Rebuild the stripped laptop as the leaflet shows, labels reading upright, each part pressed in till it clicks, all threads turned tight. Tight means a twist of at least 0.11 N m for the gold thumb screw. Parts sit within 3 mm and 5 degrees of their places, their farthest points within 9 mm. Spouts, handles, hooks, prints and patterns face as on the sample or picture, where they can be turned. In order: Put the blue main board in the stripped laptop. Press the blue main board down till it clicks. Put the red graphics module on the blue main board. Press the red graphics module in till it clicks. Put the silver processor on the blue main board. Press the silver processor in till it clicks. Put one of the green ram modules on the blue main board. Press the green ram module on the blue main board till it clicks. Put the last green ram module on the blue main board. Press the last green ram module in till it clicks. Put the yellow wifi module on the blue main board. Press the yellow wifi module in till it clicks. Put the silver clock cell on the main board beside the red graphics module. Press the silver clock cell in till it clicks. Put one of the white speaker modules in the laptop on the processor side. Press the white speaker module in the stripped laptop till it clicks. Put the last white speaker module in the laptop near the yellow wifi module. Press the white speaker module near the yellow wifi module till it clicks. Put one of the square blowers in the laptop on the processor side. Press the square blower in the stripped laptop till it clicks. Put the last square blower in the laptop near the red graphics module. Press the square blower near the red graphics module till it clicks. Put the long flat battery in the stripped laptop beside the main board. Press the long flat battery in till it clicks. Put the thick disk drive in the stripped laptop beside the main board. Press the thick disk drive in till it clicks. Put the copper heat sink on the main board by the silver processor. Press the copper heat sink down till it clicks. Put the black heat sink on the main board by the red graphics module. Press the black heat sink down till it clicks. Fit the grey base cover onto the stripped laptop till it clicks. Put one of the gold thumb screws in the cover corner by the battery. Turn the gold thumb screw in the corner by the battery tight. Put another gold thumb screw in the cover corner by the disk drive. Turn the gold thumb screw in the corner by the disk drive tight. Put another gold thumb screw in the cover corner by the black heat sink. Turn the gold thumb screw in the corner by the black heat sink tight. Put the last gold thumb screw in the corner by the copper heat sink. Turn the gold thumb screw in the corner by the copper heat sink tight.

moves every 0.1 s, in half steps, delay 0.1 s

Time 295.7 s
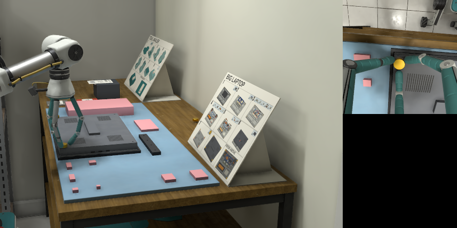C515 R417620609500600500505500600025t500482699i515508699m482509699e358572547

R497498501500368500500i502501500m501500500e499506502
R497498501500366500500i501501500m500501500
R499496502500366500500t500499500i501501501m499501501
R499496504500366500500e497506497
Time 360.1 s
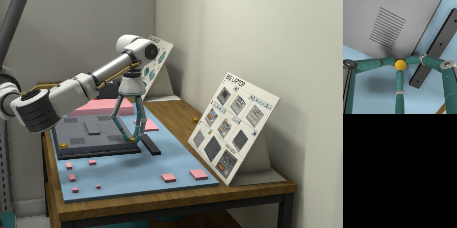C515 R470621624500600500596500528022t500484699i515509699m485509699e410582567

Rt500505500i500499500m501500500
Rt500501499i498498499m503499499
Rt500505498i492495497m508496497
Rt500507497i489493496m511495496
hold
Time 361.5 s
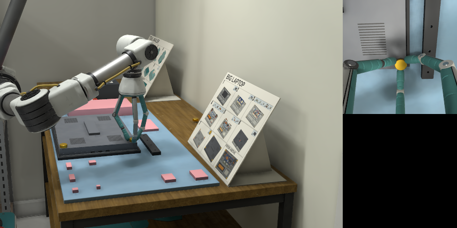C515 R469621624499600500593501463018t500486699i515507699m487509699e410582567

R497496501498642499500e497496497
R497496501498642499500
R497496501500642500500t500505499
R497498501500642500500t500506499i489498497m506495498
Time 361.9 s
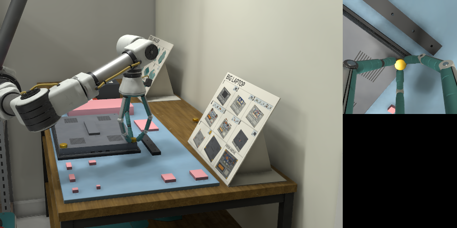C515 R470621625500600500530500405018t500485699i515507699m487508699e410582567

R496496499500642500500t500505499i490499497m505495498
R496496500500642500500t500506498i489499497e497498497
R496496500500642500500t500507498i488498497m506495498
R496496500500642500500t500508497i488497496m508495497
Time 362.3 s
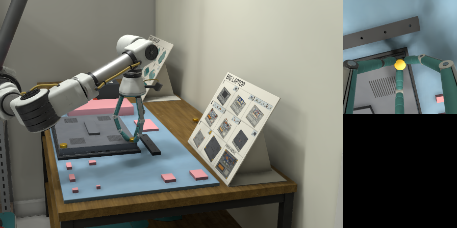C515 R470621624500600501445501416018t500485699i514507699m486507699e410582567

R496498500500642500500m509495497
R496496500500640500500
R495496502499640502500e502496501
R495496502499642502500
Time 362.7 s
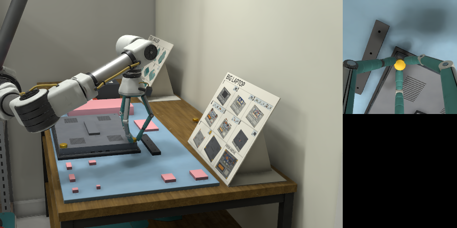C515 R470621624500600501400500500018t500485699i513507699m486507699e410582567

R495496502500642500500
R495496502498642499500
R495496502500642500500e502498501
R497496503500642500500
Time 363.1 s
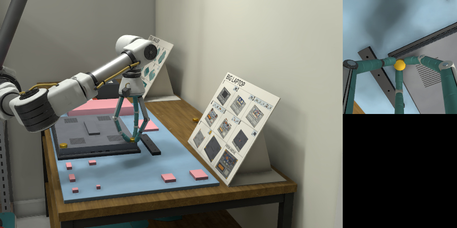C515 R470621624501600500429500570018t500485699i513508699m486507699e410582567

R497496503500642500500
R497496503500642500500
R497496503500638500500e499496497
R497496501500622500500
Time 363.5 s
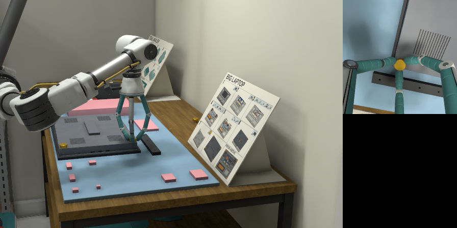C515 R470621624500600500510500600018t500485699i513508699m486507699e410581567

R497496501500598500500i490495497
R497496503500562500500
Rt500506498i489499497m507493497
Rt500507498i487500496m507491496
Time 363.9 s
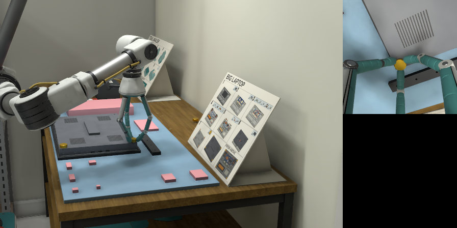C515 R470621624500600499561500580018t500486699i514505699m487509699e410580567

hold
Rm507490496
Rt500506499i490500498m506493498
R497496501500498500500t500502499i497500499m502498499
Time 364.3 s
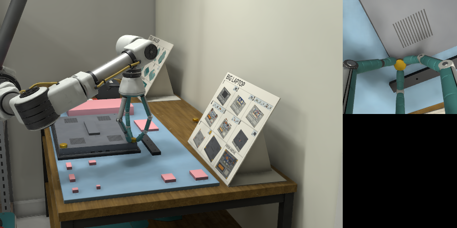C515 R470621624500600499562500579018t500486699i514506699m487509699e410580567

R497494501500494500500t500499500i501500500m500501500
R497494501500480500500i501501500m499501500
R497494501500466500500t500498500i501501500m499501500
R497496501500456500500t500498500i502501500m498501500
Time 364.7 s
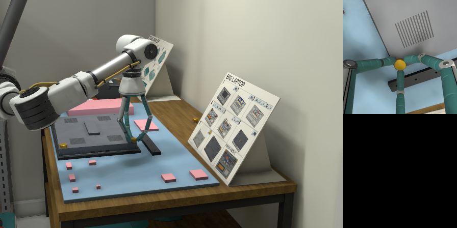C515 R470621624500600499555500583021t500484699i515507699m485510699e410580567

R497498501500450500500t500502500i497500500m502497500
R497500501500438500500t500503501i495499500m504496500
R497500501500430500500
R497498501500448500500t500501500i499500500m502499499
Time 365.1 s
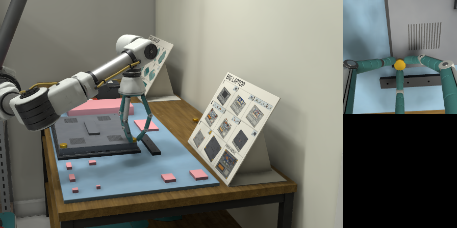C515 R470621624500600500524500597020t500485700i514508700m485508700e410581567

R497498501500474500500t500505498i495496498m509497497
Rt500508497i492493497m512497496
Ri492492496
Rm512498496
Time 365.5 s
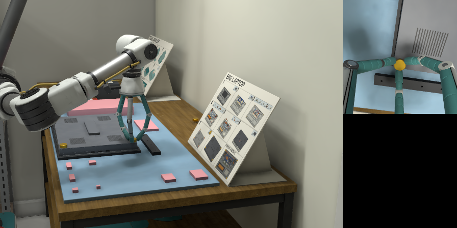C515 R470621624500600500507500600018t500485699i512508699m485507699e410581567

Rt500506498i493492497
hold
R497498501500502500500t500508497i491490496m515497496
R497498501500512500500t500515494i483486492m523493492
R497498501500526500500t500519493i478483489m528490489e497496497
R497498503500534500500t500519493i477483489
R497496503500538500500i476483488
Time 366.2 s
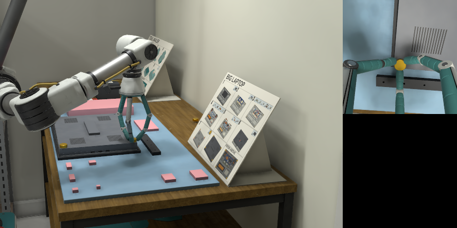C515 R470621624500600500517500599016t500487698i513506699m487508699e410581567

R497496503500538500500i475485488m526488489
R497498503500538500500m526487489
R497498503500538500500
R495496502500538500500i473488488m523485489
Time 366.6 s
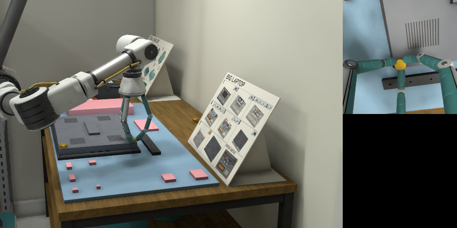C515 R470621624500600500540500592016t500487698i515504699m489510699e410581567

R495496502500538500500i472490488m522483489
R495496502500536500500m520482489
R494496504500524500500i471492489m520481490
hold
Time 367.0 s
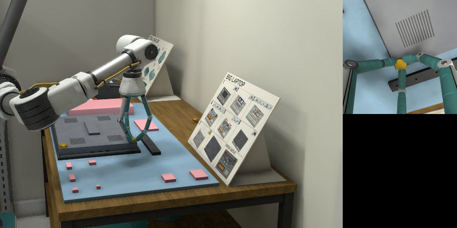C515 R470621624500600500561500579016t500487698i515503699m490511699e410581567

Ri471493488m519480489
hold
Ri470494488m519479489
Rt500514495i478493492m515485493
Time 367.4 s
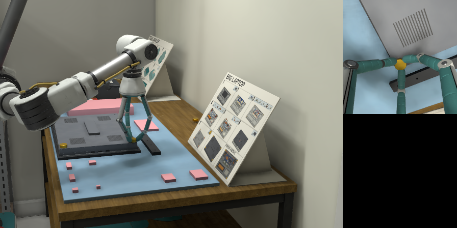C515 R470621624500600500562500579016t500487698i514504699m489510699e410581567

R497496503500498500500t500505499i492498498m506495498
R497496503500494500500t500499500i501500500m500501500
R497494503500480500500t500499500i501500500
R497494503500466500500t500498500i502500500m499501500
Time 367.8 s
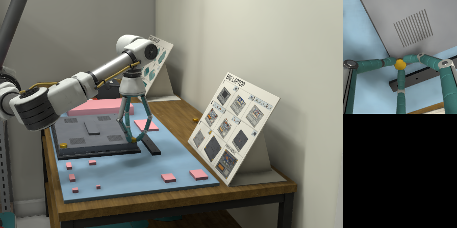C515 R470621624500600500560500580020t500485699i516505699m488511699e410581567

R497496503498454499500t500498500i502501500m499501500
R497500501498448499500t500498501i496502500m499497500
R497500501500438500500i494501500m499497500
R497500501500432500500e497500497
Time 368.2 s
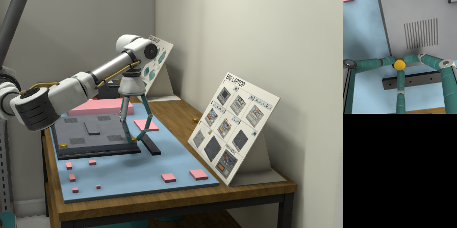C515 R470621624500600499534500594022t500482699i515507699m485510700e410581567

R497498501500448500500t500502499i498500499m502498499
Rt500506498i493496497m508496497
R497498501500492500500t500508497i491494496m511495496
Rt500504499i494496498m507497498
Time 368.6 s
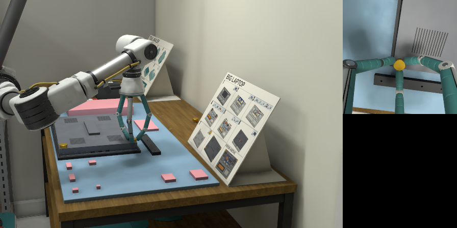C515 R470621624500600500507500600019t500484699i512508699m485508699e410581567

hold
hold
R497496501500514500500t500509497i488492495m513493495
R496496499500526500500t500516494i480488491m522489491
R496496499500536500500t500519493i475485488m526486489
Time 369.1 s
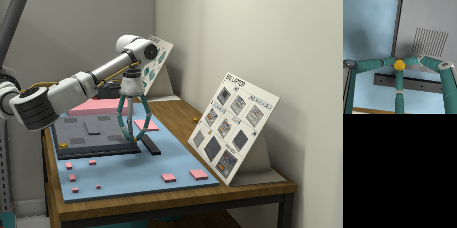C515 R470621624500600500509500600018t500485699i512508699m486507699e410581567

R497496501500538500500i474485488
R497496501500538500500i473485487m526483488
R497496501500538500500t500520492i469485485m528480486
R496496500500538500500t500522491i466486484m528479485
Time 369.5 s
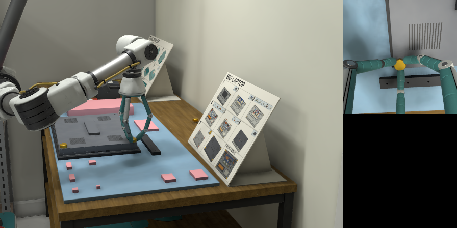C515 R470621624500600500531500595016t500486698i513505699m488509698e410581567

R496496500498538499500i465487484m527477486
R495496502498538499500i464488484m525476486
R495496502500536500500t500521492i464490484m524474485
R495496502500526500500i462491483m523473485
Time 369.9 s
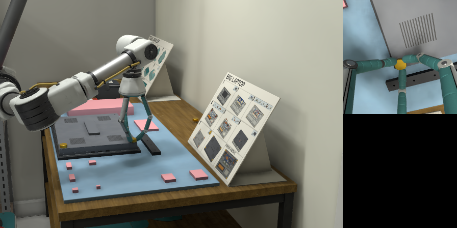C515 R470621624500600500552500585016t500487697i514503699m491512698e410581567

Ri462493484m522471485
Ri462495484m521470485
Ri461496484m521469485
Rt501521492i461497484m520468485
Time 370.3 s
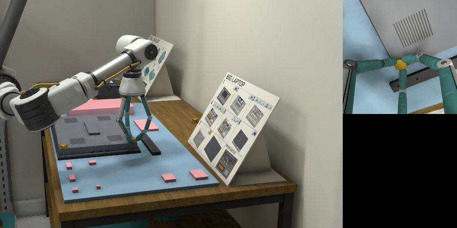C515 R470621624500600500562500579016t500487697i514502698m491512698e410581567

Rt501516494i472492489m520480489
R497496501500498500500t500505498i490499497m506491497
R497494501500494500500t500499500i501500500m499500500
R497494503500480500500t500499500i501501500m498500500
R497494503500462500500t500498500i501501500m498500500e499494497
R497494501500434500500i501501500m499500500
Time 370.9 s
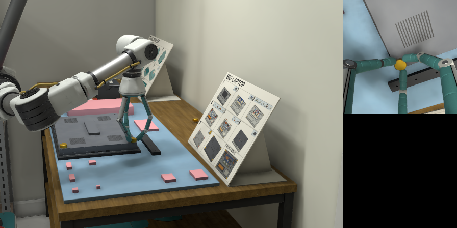C515 R470621624500600500555500583020t500485698i516503699m489514699e410581567

R497494501500410500500t500499500
R497496501500394500500
R497498501500390500500t500501500
R497500501500388500500
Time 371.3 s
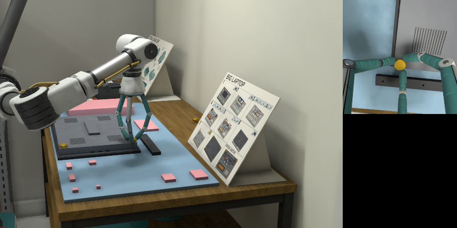C515 R470621624500600500503500600022t500484698i517504699m488514699e410580567

R497500501500390500500t500498502i496504501m498494501
R497500501501396498500t500496502i494503501m500493501e497500497
R497498501501410498500m497496500
R497498501501442498500i499500500m498499500
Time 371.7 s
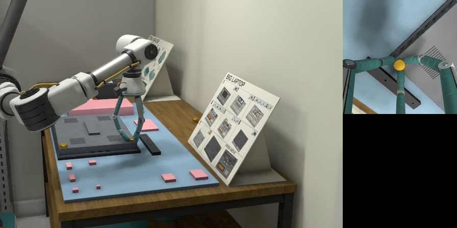C515 R470621624500600500440500580022t500481700i514507700m486510700e410581567

R497500501500472500500t500505499i494497498m506496498
Rt500509497i490494495m512494496
Ri490494496
Rt500505498i492495497m508495497
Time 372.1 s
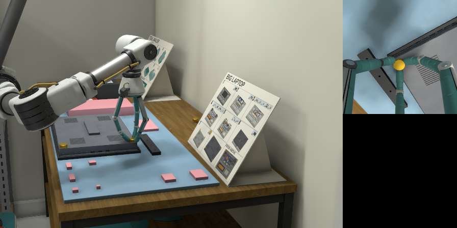C515 R470621624500600500426500567018t500484698i512507699m486508699e409581567

Rt500504499
Rm509495497
R497496501498502499500t500507498i489493496m512494496
R498496499498514499500t500515495i480488491m521488491
R498496499500526500500t500522492i471483486m530483486
R498496499500536500500t500522491i470482485m531482485
R497496501500538500500t500522491i468482484m532480484
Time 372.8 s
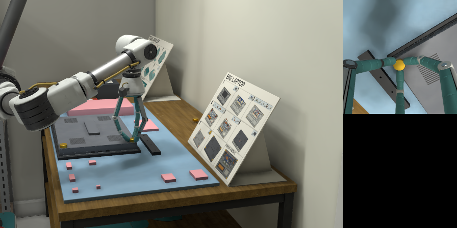C515 R470621624500600500431500572016t500485698i511507699m487509699e409581567

R497496501500540500500i468483484m531479484
R496496500500540500500i466485484
R496496499500540500500m528477485
R496496499498536499500i465488484m527476485
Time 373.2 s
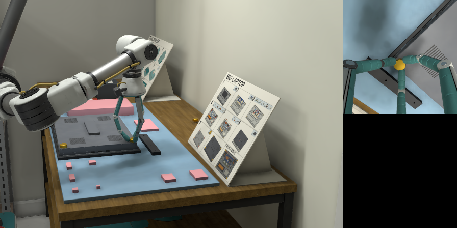C515 R470621624500600500450500587016t500486698i513504699m490510699e410581567

R496496500498526499500i464489483m526474484
R496496500t500521492i463491483m525472484
Ri463493484m524471484
hold
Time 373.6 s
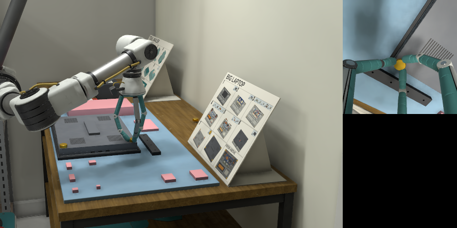C515 R470621624500600500466500594016t500486698i514503699m491512698e410581567

Ri462493484m523470485
Rt500516495i471494489m521482490
R496496499500498500500t500505498i490498497m506492497
Rt500499500i501500500m499500500
R496492500500498500500t500499500m499500500
R497488501t500498500i501501500m499500500
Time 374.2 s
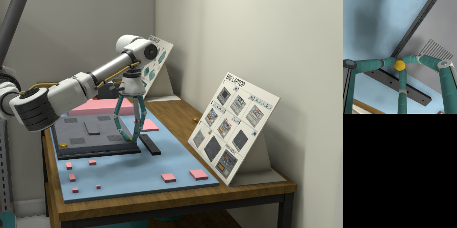C515 R470621624500600500465500594019t500485698i515504699m489513699e410581567

R497488501t500498500i502501500m499500500
Rt500495500i505504500m495501499
Rt500495501i505505500m493499500
Rt500496501i504505500m493499500
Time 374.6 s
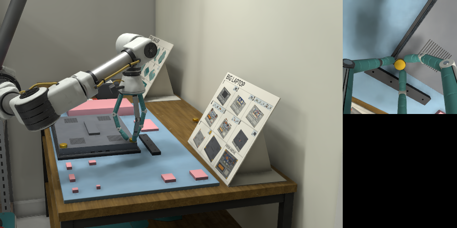C515 R469620624500600500465500594027t500481698i518507699m486514699e410581567

Rt500497501i501503500m496498501
R499496504t500498501i500502500
R500488504
R503480510500498500500
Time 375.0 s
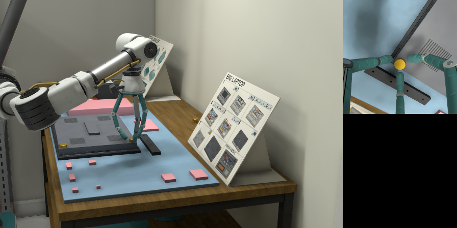C515 R470620624500600500465500594034t500477699i520511699m480512700e410581567

R511476528500490500500
R521480549500476500500e537476532
R536486572500456500500e552468548
R547490589498436499500
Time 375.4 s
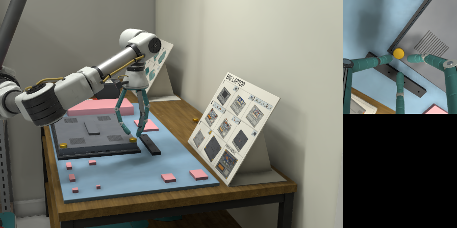C515 R473616630500600500456500590034t500477700i520511699m480512700e414578570

R553494600498420499500
R556498608498410499500
R558498609500406500500
R558498609501406498500
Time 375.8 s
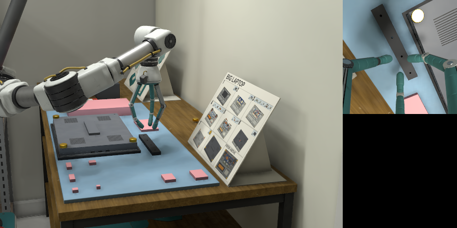C515 R483616647500600499418500557034t500477700i520511699m480512700e426573583

R556498608501406498500
R556496610499406497500e554484598
R556496610499404497500
R557496611499404497500
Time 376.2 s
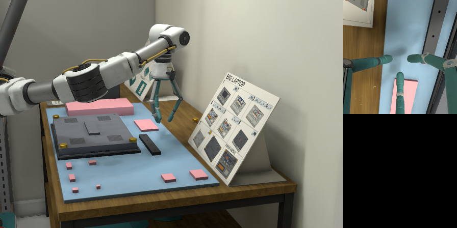C515 R494616667500600498400500502034t500477700i520511699m480512700e438570600

R556496608501404498500
R558498609501406498500
R556498608501406496500
R556498608500404496500
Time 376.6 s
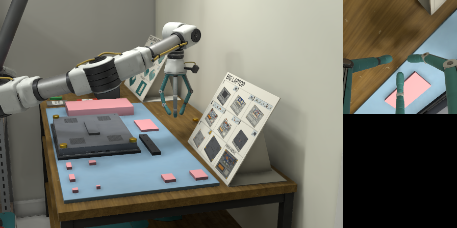C515 R506616687501600499416500445034t500477700i520511699m480512700e446568621

R556496608500404496500
R555498606500406496500
R550500597501412496500
R546502585501420496500
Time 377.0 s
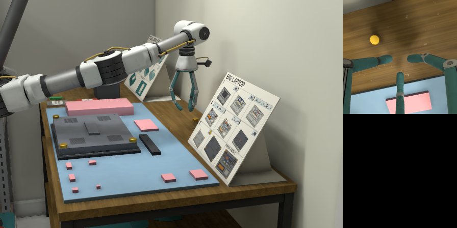C515 R518616708502600500468501405034t500477700i520511699m480512700e449567653

R536510568501434496500
R523522552501450498500
R512526530501470498500e472532605
R503524514e485528561
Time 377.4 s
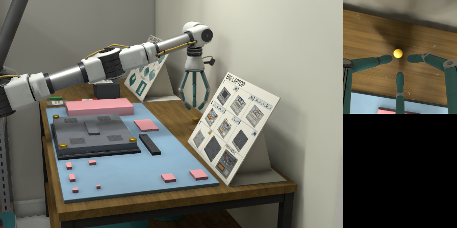C515 R524619718502600502499502400034t500477700i520511699m480512700e445568673

R499512502e495520517
hold
hold
hold
